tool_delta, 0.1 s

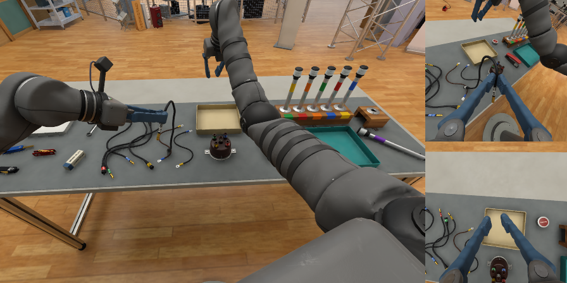R 1 371 754, -14 90 42, 96 1 29, 24. L -145 330 411, 62 57 53, 73 -17 -67, 5. Camera 605, 0 72 69, 100 0 0

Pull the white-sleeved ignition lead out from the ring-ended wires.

R500552484497493505500 L540520571489525512495
